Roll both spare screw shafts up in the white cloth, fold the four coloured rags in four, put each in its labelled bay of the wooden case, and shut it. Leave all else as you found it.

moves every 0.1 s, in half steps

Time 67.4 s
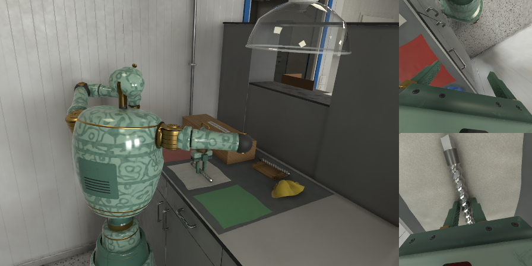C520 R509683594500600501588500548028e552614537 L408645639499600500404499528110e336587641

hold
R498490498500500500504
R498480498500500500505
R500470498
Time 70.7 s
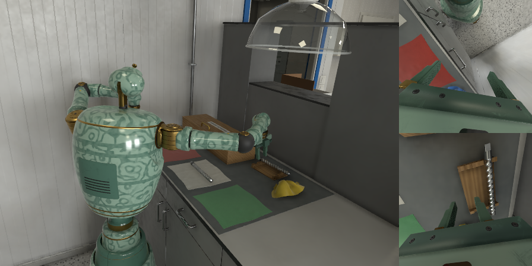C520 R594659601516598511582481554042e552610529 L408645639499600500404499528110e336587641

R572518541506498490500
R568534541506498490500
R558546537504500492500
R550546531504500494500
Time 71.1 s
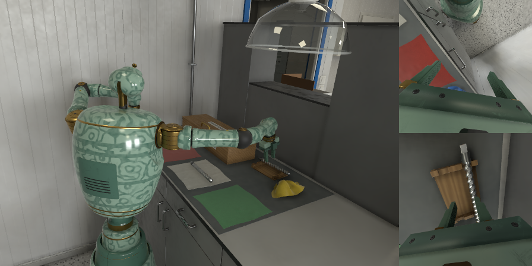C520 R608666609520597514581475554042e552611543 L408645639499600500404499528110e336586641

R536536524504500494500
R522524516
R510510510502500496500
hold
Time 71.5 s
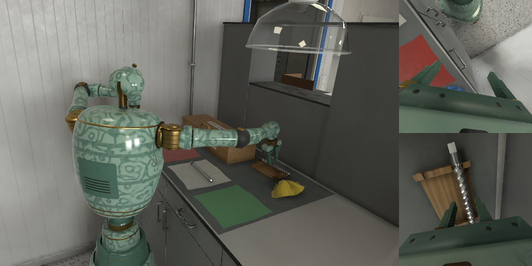C520 R613671612522596516580473553042e551613550 L408645639499600500404499528110e336586641

R500500500
hold
hold
R500504502
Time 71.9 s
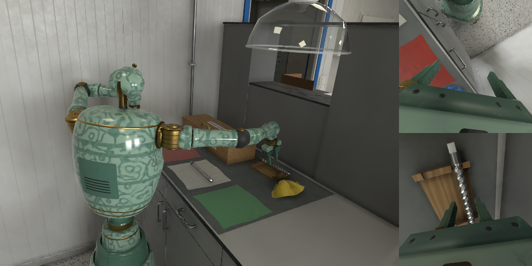C520 R613671612523596516580472553042e551613550 L408645639499600500404499528110e336586641

R502508502
R502514502
R504518502500498500497
R504520504
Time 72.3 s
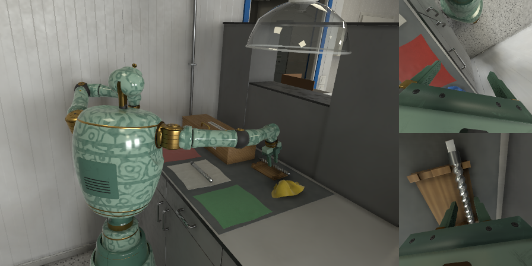C520 R613674612523596516580473554039e550615552 L408645639499600500404499528110e336586641

R504522504
R506518504
R504516502
R502512500
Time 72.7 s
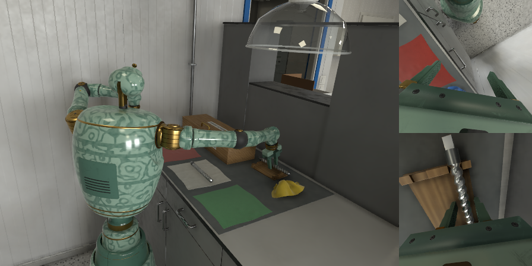C520 R614679613522596516580473554039e549617555 L408645639499600500404499528110e336586641

R502506500
hold
R500500500
hold
hold
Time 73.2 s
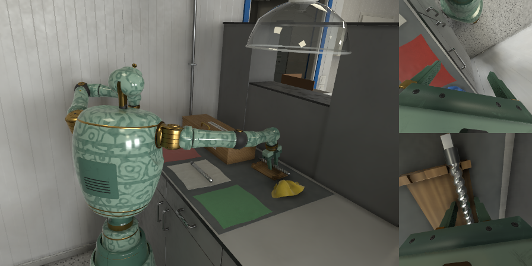C520 R615679613523596516580472554039e549617556 L408645639499600500404499528110e336586641

R500498500500500500480
hold
hold
hold
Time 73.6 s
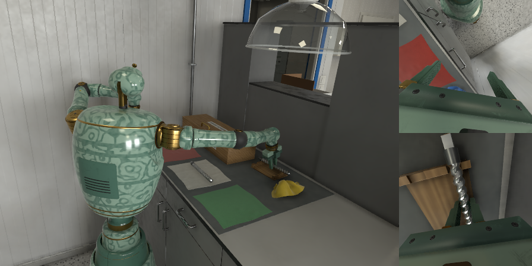C520 R615679613523596516580472554022e549617556 L408645639499600500404499528110e336586641

R498498498500500500490
R498498498500500500490
R498498498500500500490
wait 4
R500494498
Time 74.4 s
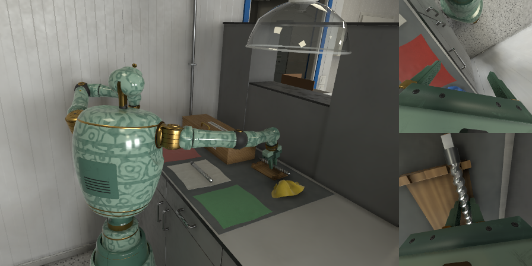C520 R615679613523596516580472554022e549617556 L408645639499600500404499528110e336586641

R500486498
R500476500500502498500
R498470500
R498466500500500500500
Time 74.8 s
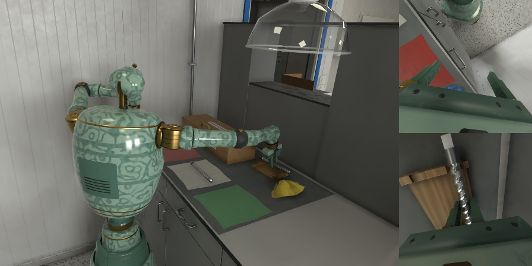C520 R615676613523596515580472553022e549616555 L408645639499600500404499528110e336586641

R500470498
R498478500
R498484498
hold
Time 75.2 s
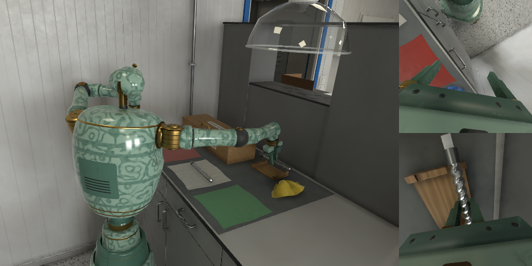C520 R615672613523596515580473553022e550614555 L408645639499600500404499528110e336586641

hold
hold
R486488492498502500500
R472480484496502502500
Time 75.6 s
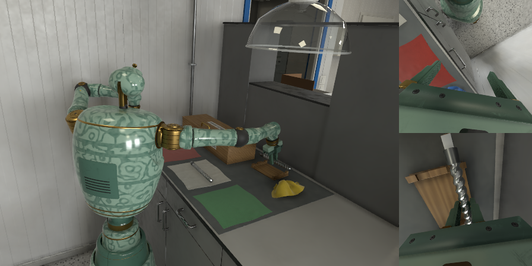C520 R614671613523596515580473553022e550613553 L408645639499600500404499528110e336586641

R456472474496502506500
R444468467496502508500
R436470463496502508500
R430474461494502510500
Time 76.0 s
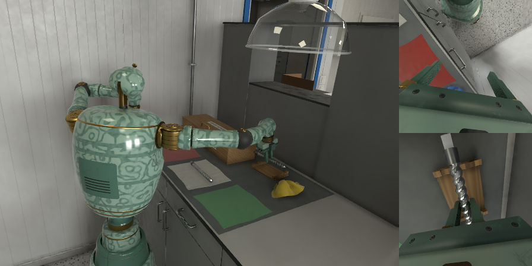C520 R603666606519597511582478553022e552611540 L408645639499600500404499528110e336586641

R428482461494502510500
R426490461494504510500
R424496463496504510500
R420496465496502508500
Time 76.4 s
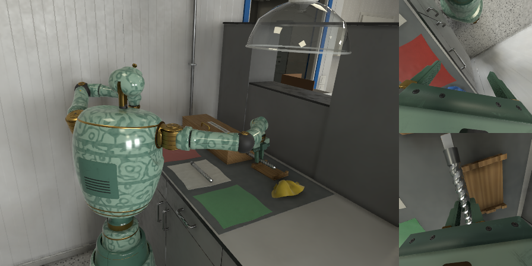C520 R588664598513599507585485551022e551610528 L408645639499600500404499528110e336586641

R418496469496502508500
R414496471494504508500
R416496475494504508500
R416498477496502508500
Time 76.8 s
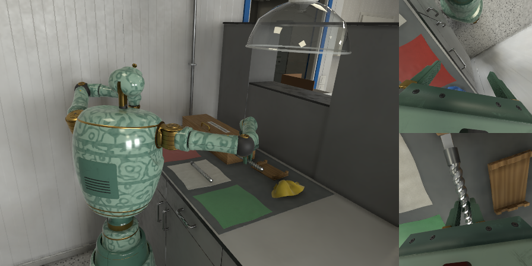C520 R570664593509600504586491550022e550610519 L408645639499600500404499528110e336586641

R418498479496502508500
R420498483496502508500
R420498491496502506500
R420500499498502504500
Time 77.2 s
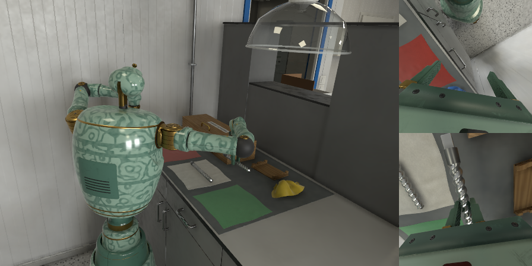C520 R553665589504600501587496548022e549610516 L408645639499600500404499528110e336586641

R418500511498500504500
R416502519498500504500
R416506525
R418510525498500502500
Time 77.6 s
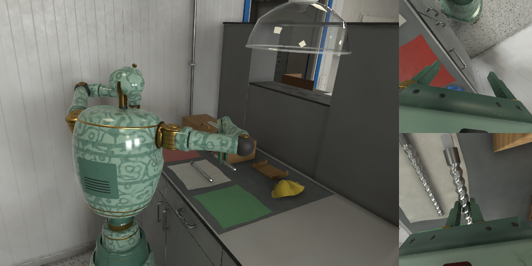C520 R538666592502600500588498548022e551610522 L408645639499600500404499528110e336586641

R422512523498500504500
R430514521e507500550
R442524515e504498540
R456530508
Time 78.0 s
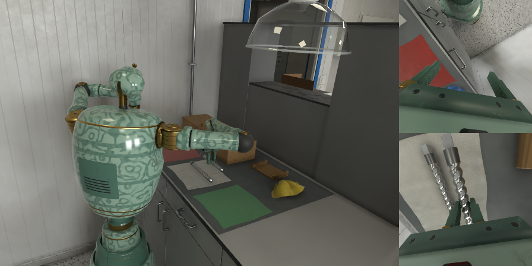C520 R521671598501600499588500548022e552611532 L408645639499600500404499528110e336586641

R470526504
R480518502
R488508500
hold
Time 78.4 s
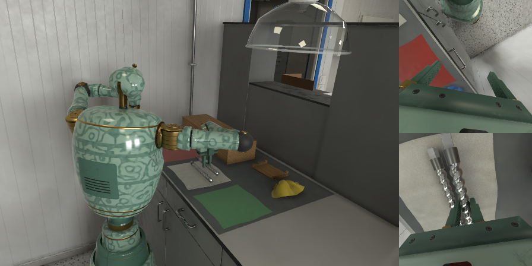C520 R517676599500600499588500548022e552612536 L408645639499600500404499528110e336587641

hold
R500496498
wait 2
R500500500
R500504500500502500500
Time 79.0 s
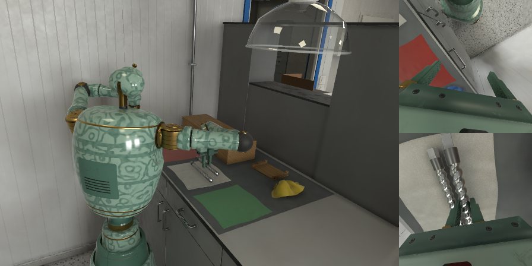C520 R517676599500600499588500548022e552612536 L408645639499600500404499528110e336587641

R500508498
R500510498
R500510498
R498510498
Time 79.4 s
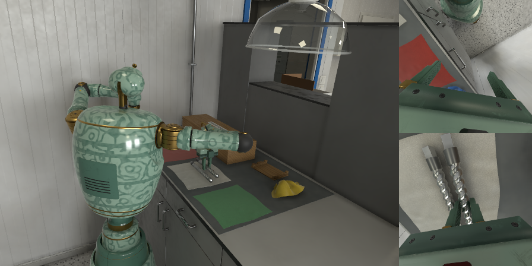C520 R517679598500600499588500547022e552613536 L408645639499600500404499528110e336587641

R498506500
R498502500
hold
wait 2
R500498500
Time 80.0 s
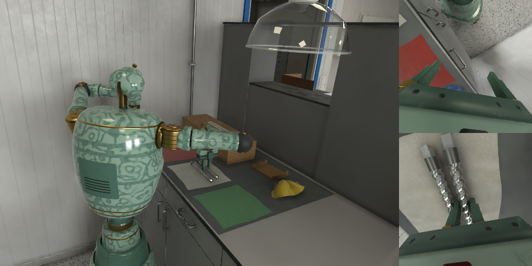C520 R517681598500600499588500547022e552613537 L408645639499600500404499528110e336587641

R500500500502500500500
R500502498
R500502498
R500502498
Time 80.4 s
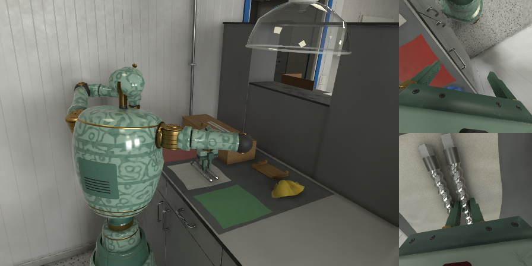C520 R517682598500600500588500547022e552614536 L408645639499600500404499528110e336587641

R498502500500498500500
R498502500
R500500498
R500496498
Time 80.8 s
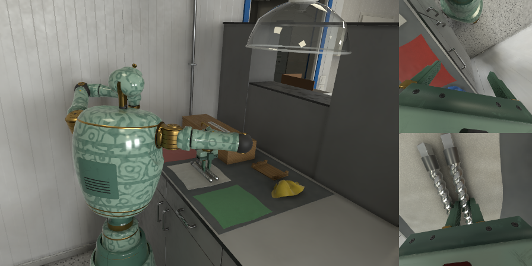C520 R517683598500600501588500548022e552614536 L408645639499600500404499528110e336587641

hold
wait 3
R498496500
hold
hold
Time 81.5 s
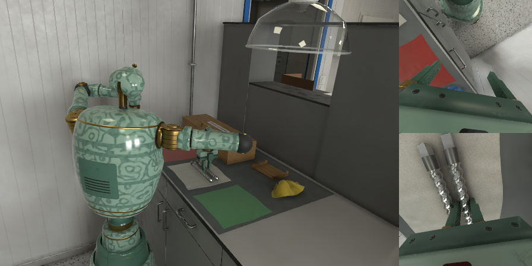C520 R517683598500600500588500548022e552614536 L408645639499600500404499528110e336587641

R500496500500500500506
hold
R500500500500500500510
R500500500500500500506
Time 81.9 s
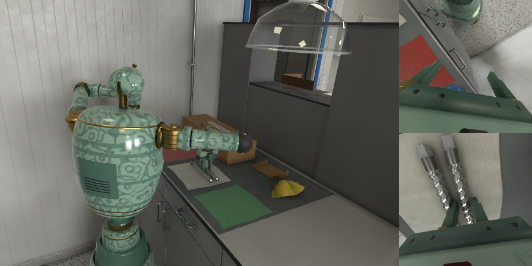C520 R517683599500600500588500548032e552614536 L408645639499600500404499528110e336587641

R500502498
hold
hold
hold
hold
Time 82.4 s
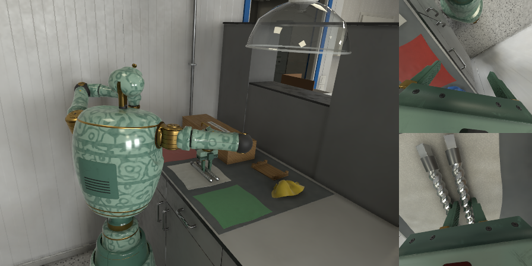C520 R517683599500600500588500548028e552614536 L408645639499600500404499528110e336587641

R500490498
R500478498
R500466500
R498458498500500500503
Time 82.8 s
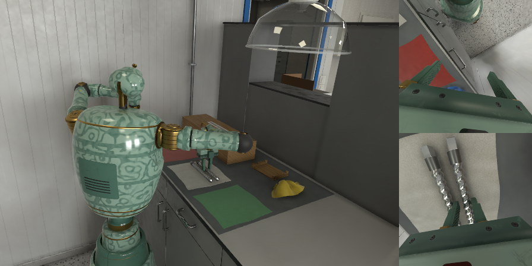C520 R517679598500600500588500548028e552613536 L408645639499600500404499528110e336587641

R498450498
R498446498500500500505
R496444498
R494446496500500500503
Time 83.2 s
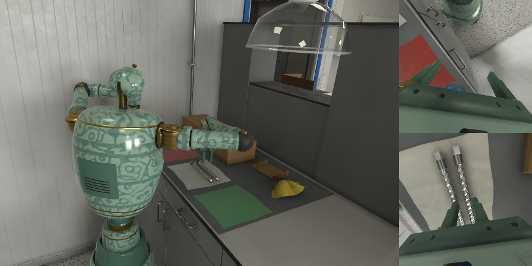C520 R516668598500600501588500548033e552610534 L408645639499600500404499528110e336587641

R494446494
R492448492498500500503
R492454492
R492460494
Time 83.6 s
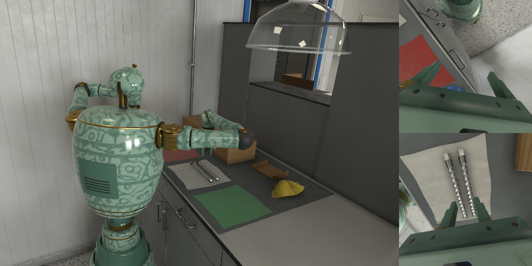C520 R515657597500600500588500548039e552608534 L408645639499600500404499528110e336587641

R494470494
R496480496
hold
hold
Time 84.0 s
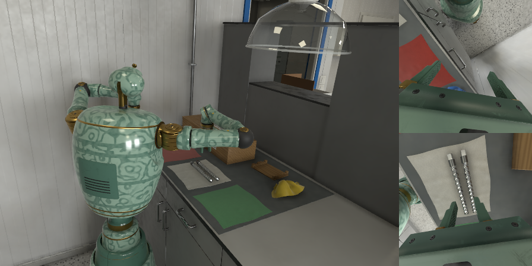C520 R514652596500600500588500548039e552607535 L408645639499600500404499528110e336587641

hold
R498498498
hold
B500500494
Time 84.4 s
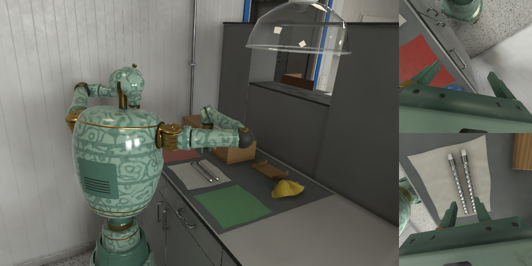C520 R514652596500600500588500548039e552607535 L408645639499600500404499528110e336587641

R500500500 B500501484
B500501473
B500501462
B499502452
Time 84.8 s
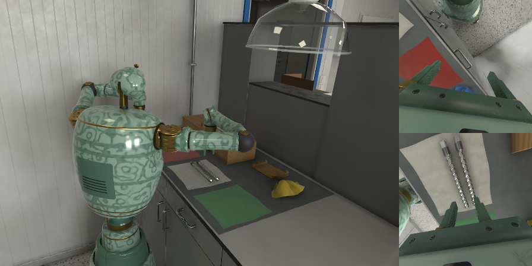C520 R519652586500600500592500539039e551607524 L417645639499600500407499536110e344587647

B499502442
B500502435
B500503429
B499503424
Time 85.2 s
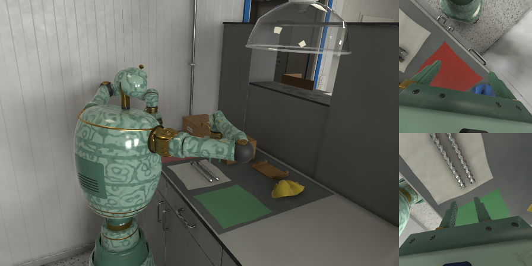C520 R525652564500600500598500520039e545607498 L437645636499600500416499554110e365587658

B499503422
B500503421
B500503423
B500503425
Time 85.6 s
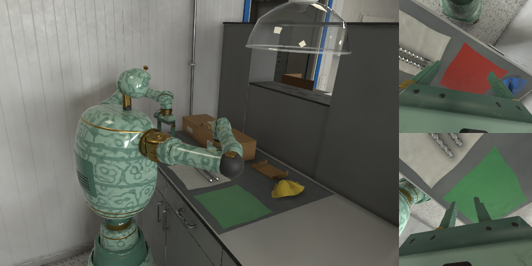C520 R527652537500600500600500497039e531607468 L458645627499600500431499572110e394587665

B499503430
B499502433
B500502442
B500502451
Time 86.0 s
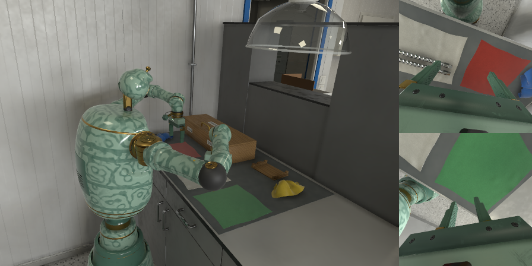C520 R524652514500600500598500478039e514607445 L473645616499600500446499584110e418587666

B500501461
B500501472
B500501483
hold
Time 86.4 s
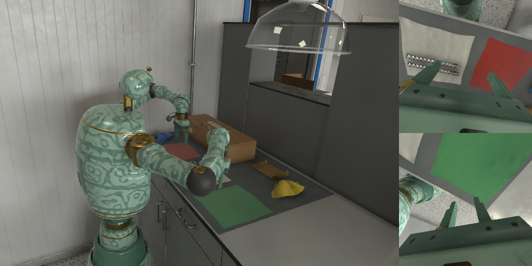C520 R522652506500600500596500471039e505607437 L478645612499600500452499588110e430587665

hold
hold
hold
R502500510500496500500 L502500502500494500497
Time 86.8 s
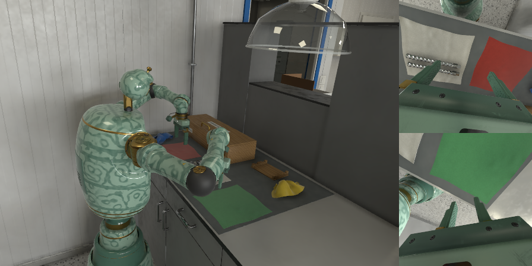C520 R522652506500600500596500471039e505607437 L478645612499600500452499588110e430587665

R504500522500492500500 L508500504500488500492
R506500532500490500500 L514500508500480500500
R508500540500486500500 L516502510500474500494
R508502546500484500500 L518504510500472500500
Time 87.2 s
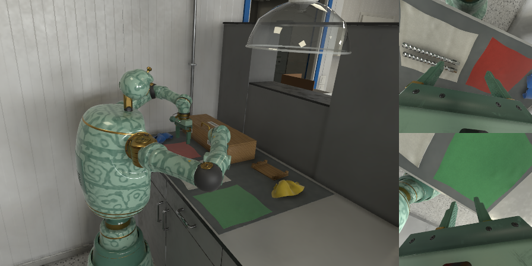C520 R523652513500600500598500478039e510606442 L481645613499600500441499581096e431587665

R511504550500484500500 L520504512500470500494
R511504552500482500500 L520506512500468500500
R511504552502482500500 L520508512500468498494
R511504550502482498500 L522508510500468498500
